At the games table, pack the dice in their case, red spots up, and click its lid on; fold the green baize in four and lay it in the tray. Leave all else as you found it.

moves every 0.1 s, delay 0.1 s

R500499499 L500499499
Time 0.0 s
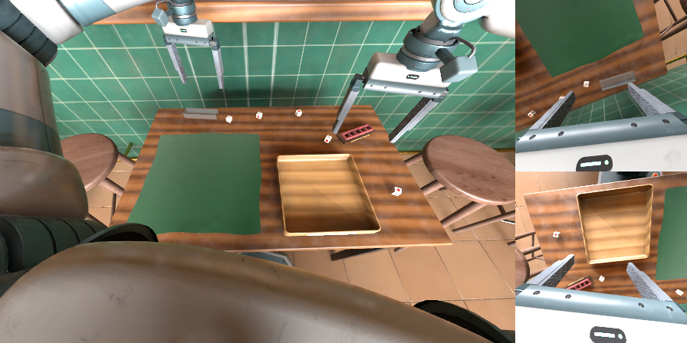C557 R566582330500600500403500524128e639525288 L451588398500600500403500524128e387531343

R500498499 L500498499
R500494499e499496501 L500494499e502496502
R500489499e500491501 L500488499e502490502
R500483499e500485501 L500482499e502484501
R500478498e500480501 L500477498e502480501
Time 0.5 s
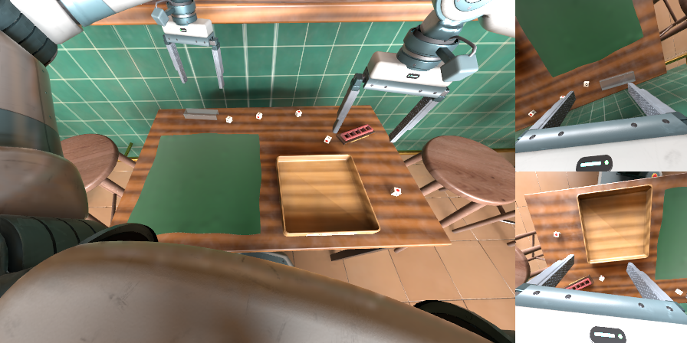C557 R566582330500600500403500524128e639525288 L451588398500600500403500524128e387530343

R500472499e499476501 L500472498e503476501
R500468499e499474501 L501468499e503474502
R500469499e499473501 L501469499e503473502
R500470499e499473501 L501470499e503472502
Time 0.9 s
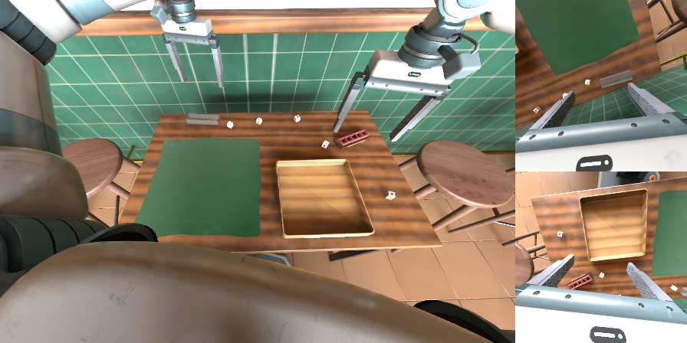C557 R566580330500600500403500524128e639523288 L451586398500600500403500524128e387529343

R500472499e499474501 L500472499e502473501
R500474499e500476501 L500473499e502475501
R500474498e500476501 L500473499e502476502
R500473498e500475501 L500473499e502475502
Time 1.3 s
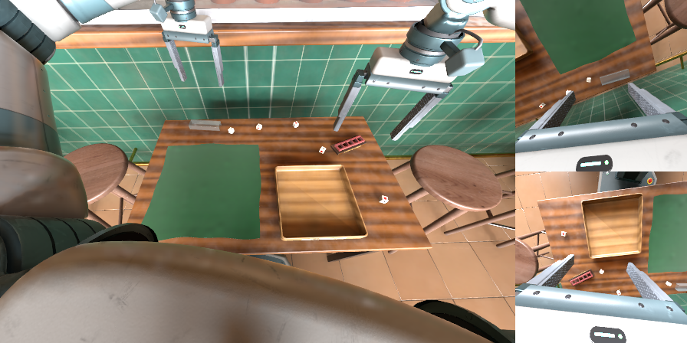C557 R566580330500600500403500524128e639523288 L451586398500600500403500524128e387529343

R500472498e500474501 L500472498e502473502
R501472499e500473501 L500471498e502472501
R501471499e500473501 L500470498e503472502
R500471499e499473501 L500470499e503472502
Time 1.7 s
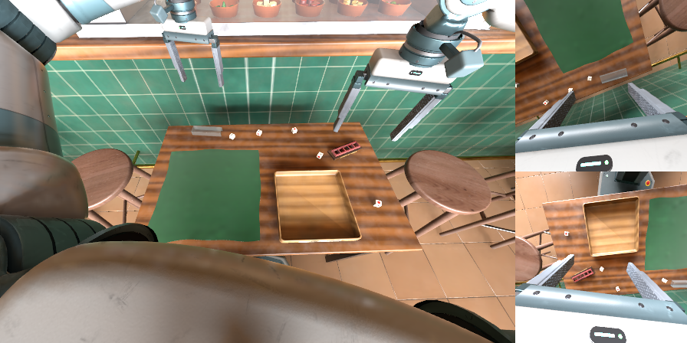C557 R566580329500600500403500524128e639523288 L451586398500600500403500524128e387529343

R500473499e499475501 L500473499e503474502
R500475499e499477501 L500475499e503476502
R500476499e500478501 L500476499e503478502
R500475499e500478501 L501475499e503478502
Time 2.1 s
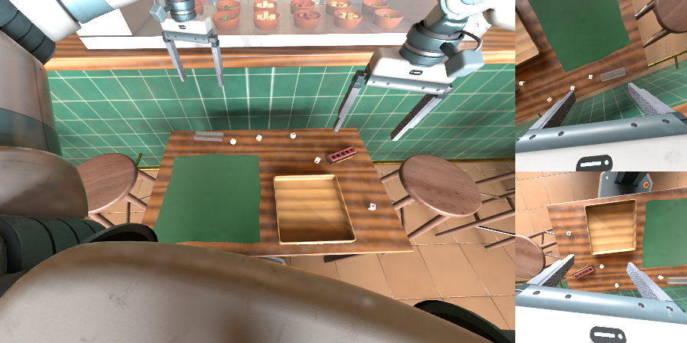C557 R566580330500600500403500524128e639523288 L451586398500600500403500524128e387529343

R500475498e499477501 L501475499e503477502
R500477498e500478501 L501476498e503478502
R500476498e500478501 L500475498e502477502
R500474499e500477502 L500474498e502476502
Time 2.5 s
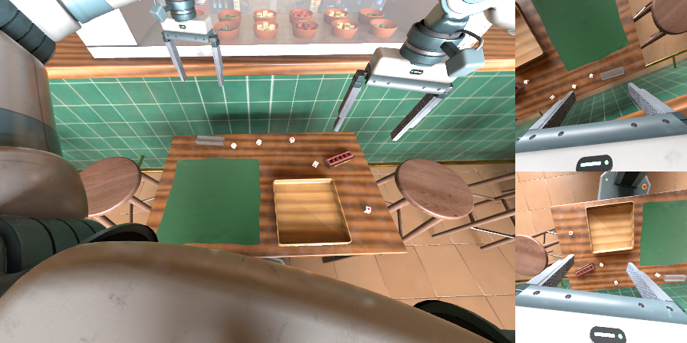C557 R566580329500600500403500524128e639523287 L451586398500600500403500524128e387529343

R500472499e499475502 L500472499e502474502
R500472499e499474501 L500472499e503473502
R500476499e500476501 L500475499e503476502
R500481499e500479501 L500480499e502478502
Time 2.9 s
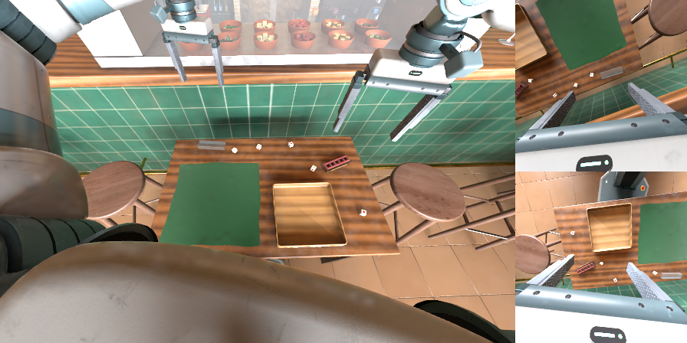C557 R566580329500600500403500524128e639523288 L451586398500600500403500524128e387529343

R500487499e500486501 L500486498e502484503
hold
hold
L500498499
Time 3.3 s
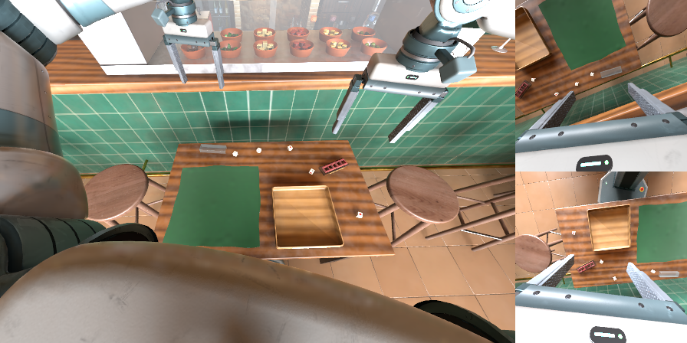C557 R566582330500600500403500524128e639525288 L451588398500600500403500524128e386531343

hold
R500497498
hold
hold
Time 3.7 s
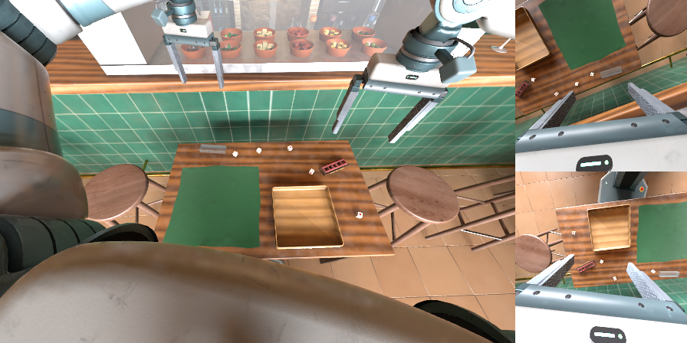C557 R566582329500600500403500524128e639525288 L451588398500600500403500524128e386531343

B501497502
B503487509
B506473519
B510460528
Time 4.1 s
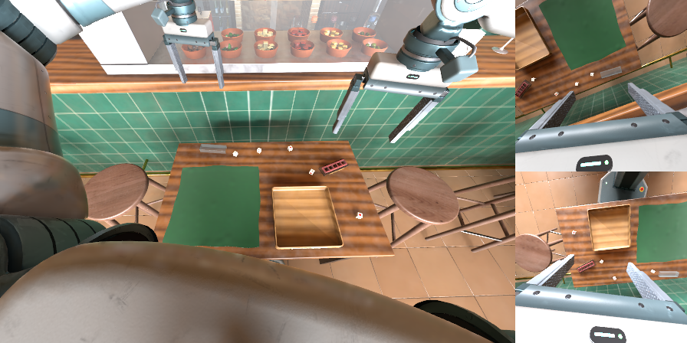C557 R566581329501600500403501524128e642525289 L452588398501600500403501524128e389531342

B513450534
B515443538
B516440541
B515442540
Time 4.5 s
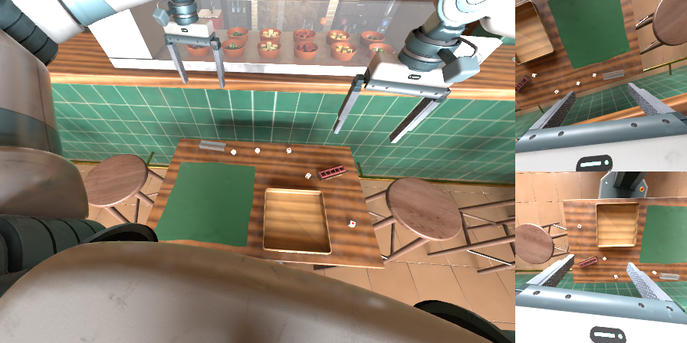C557 R566582330500600500403500524128e641525290 L452588398500600500403500524128e388531342

B514447537
B512456532
B509467524
R497499499 B505480514
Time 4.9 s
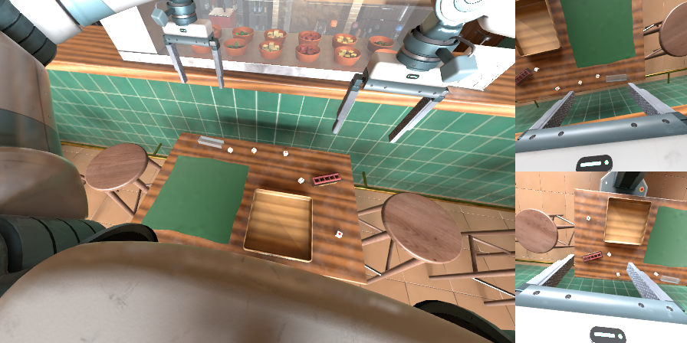C557 R565582329500600500403500524128e638525289 L451588398500600500403500524128e386531342

B501492505
hold
hold
hold
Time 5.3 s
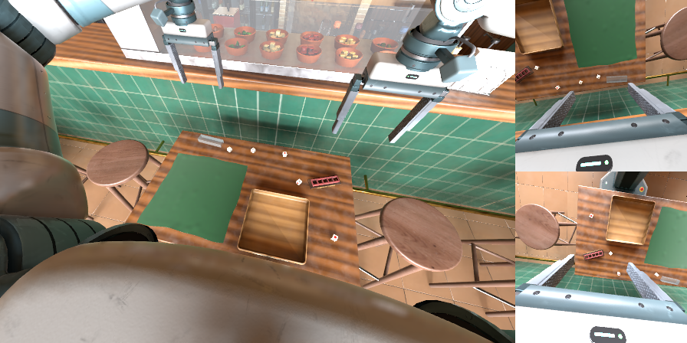C557 R565581329500600500403500524128e638525288 L451588398500600500403500524128e386531343

hold
hold
hold
hold
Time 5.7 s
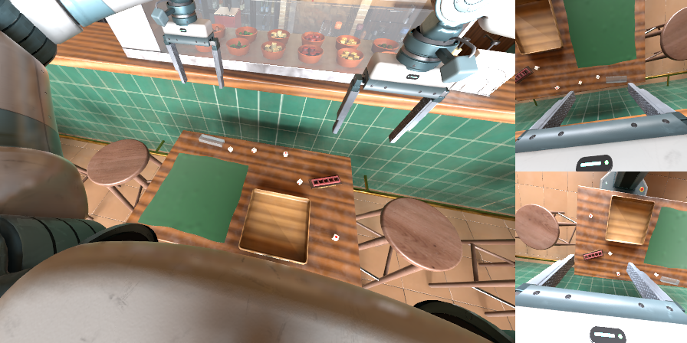C557 R566582329500600500403500524128e638525287 L451588398500600500403500524128e386531343

hold
hold
hold
hold
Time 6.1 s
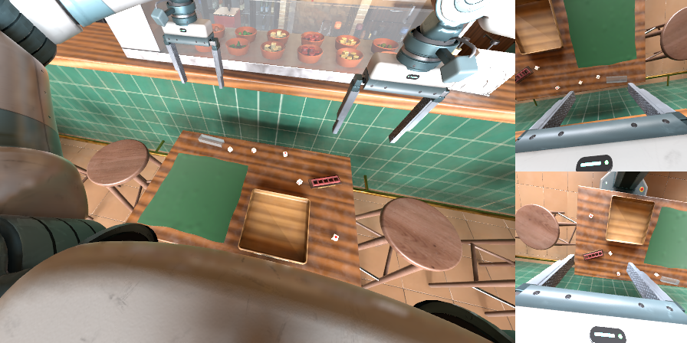C557 R566581329500600500403500524128e639525288 L451588398500600500403500524128e387531343

R499509501502502498460 L496507492500502500460
R496520503503504496460 L491516484500505500460
R491539507506508493460 L482531472500509500460
R488553510509510491460 L475543462500512500460
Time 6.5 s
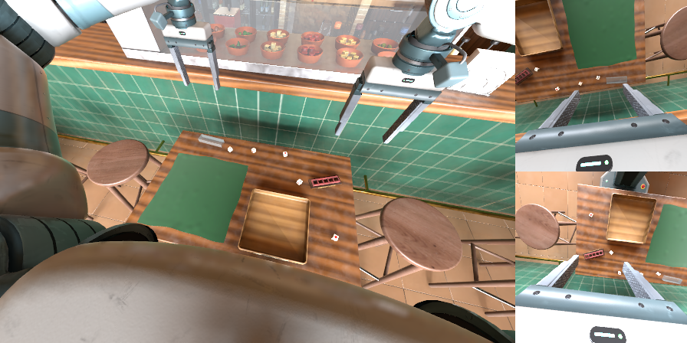C557 R565586330503600502404502527088e637527290 L449591395500600500404500527088e382534341

R486565513512513489460e476526532 L470551456500514500460
R485570514513513488486e471530536 L469554452500515500489
R484572515514514489500e466535538 L469554452500515500500
R485572515515514489500e462542538 L469555452500515500500
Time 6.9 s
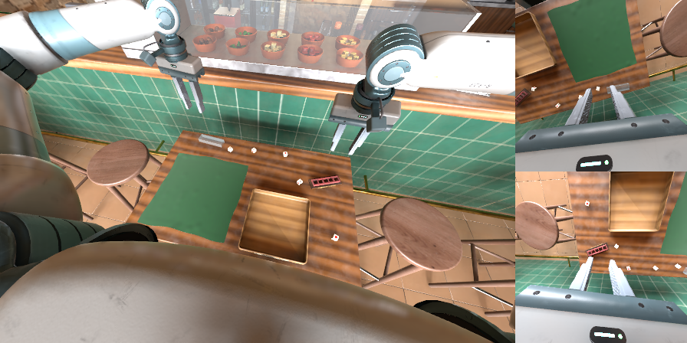C557 R561608335517598513410511542039e628537302 L439609381500600500409500543044e368543330

R485572515516514490500e458548537 L470554452500515500500
R485573515517513490500 L472551454499514500500
R485573515517513491500 L477542461499512500500
R486573514517512491500 L483531471499509500500
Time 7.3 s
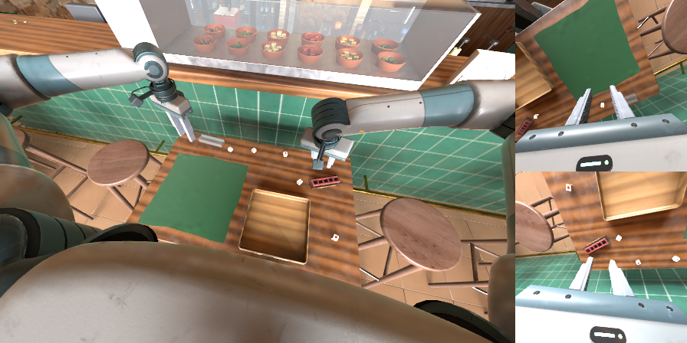C557 R556634341533591526420513558039e613554314 L429628365500600500418500558044e357550319

R486573515518512491500 L491517483
R486573515518512491500 L497507491500502500500
R486572514518511492500e444557510
R488567513517510493500e444548507
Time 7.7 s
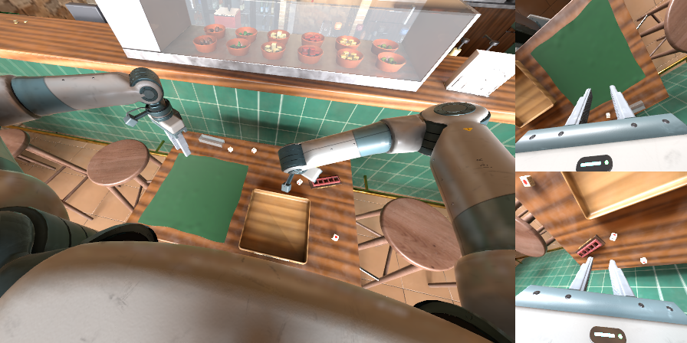C557 R550659347547580537430508571039e595576320 L426634360500600500422500563044e354552316

R491555510514507495500e455537503
R494541506510504497500e469528499 L500498499
R498524502
R500511500
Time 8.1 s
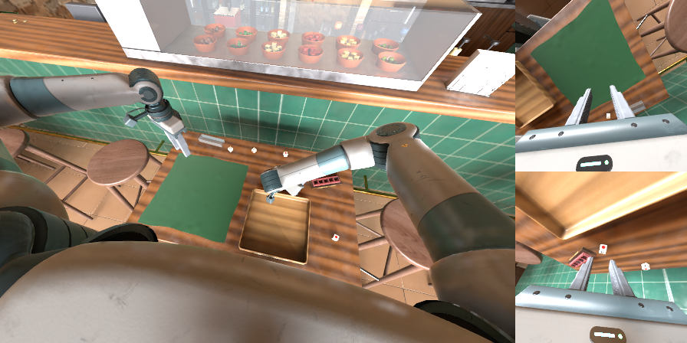C557 R547677350555571544437501577039e583587320 L426634360500600500422500562044e355552315

hold
hold
hold
hold
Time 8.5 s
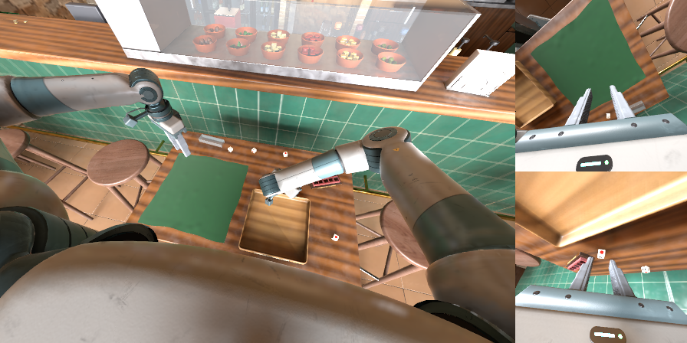C557 R547679350555570545437500577039e582587320 L425634360500600500422500562044e354552316

hold
R502498499 L501498498
hold
L502498498
hold
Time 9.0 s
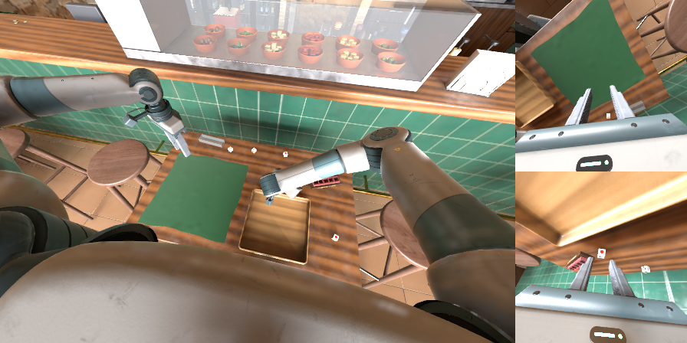C557 R547679350555570545437500577039e583587320 L425634360500600500422500562044e354552315

hold
hold
R503509500
R506518502
R508525504
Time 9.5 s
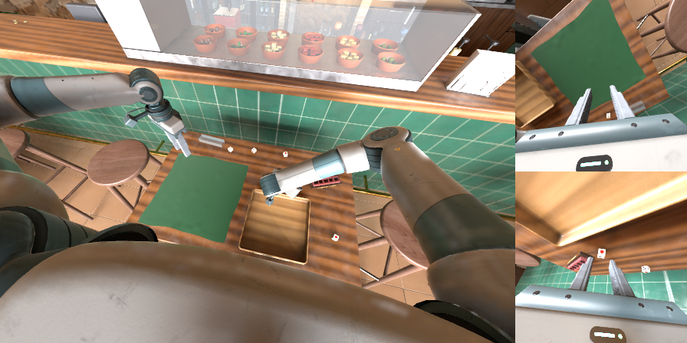C557 R548682351555570545437500577039e583588320 L426634359500600500422500562044e354552316

R508525505
R505517503
R503509501500500501473
hold
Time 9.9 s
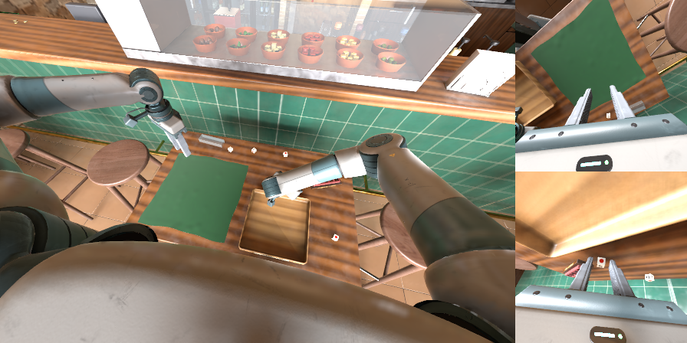C557 R550688352555570545437500577034e582592318 L426634359500600500422500562044e354552316

hold
hold
R501498499500500500492
R501489499
R501477499500500501500
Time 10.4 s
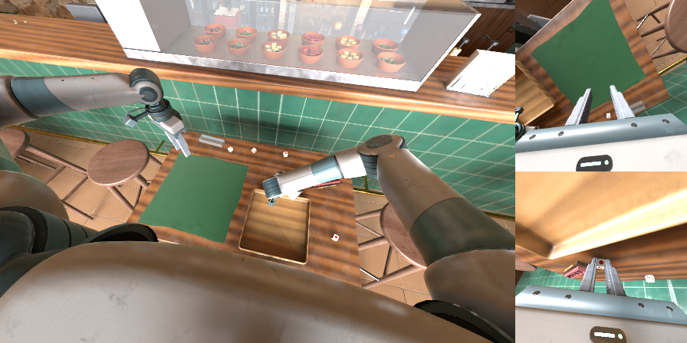C557 R550688352555571545437500577019e583591319 L426634360500600500422500562044e354552316

R502465499500501504500
R505461498498501509500 L500498498
R510469498496503519500
R516482497493505528500
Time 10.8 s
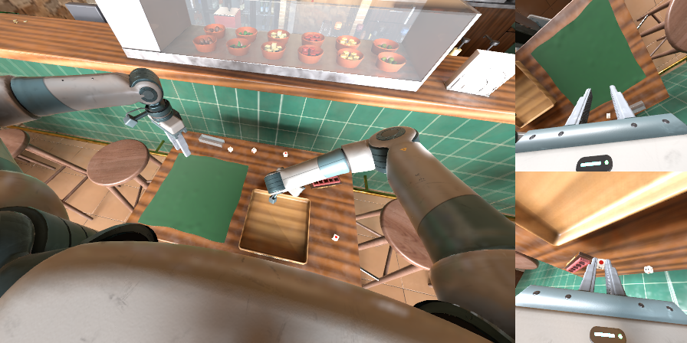C557 R552676352548577543438495578019e593582319 L426634359500600500422500562044e355552315

R520492497491507537500
R522497497489508542500
R523498496488508545500
R522498496486509545500
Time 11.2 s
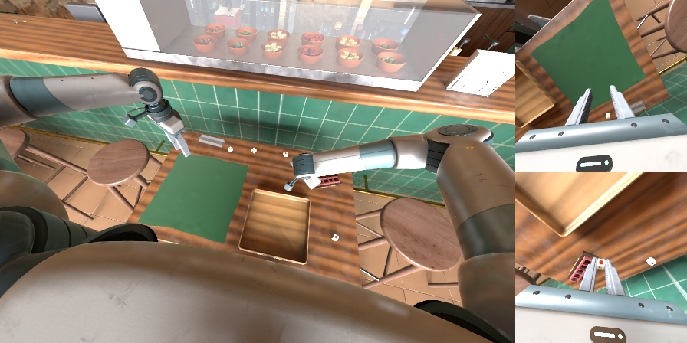C557 R557675351518593531449482584019e622575304 L425634359500600500422500562044e354552315

R521497498485509544500e564502437
R520497499485509542500e548522437
R520498500485509540500e532539442
R521499500485509537500e517542454
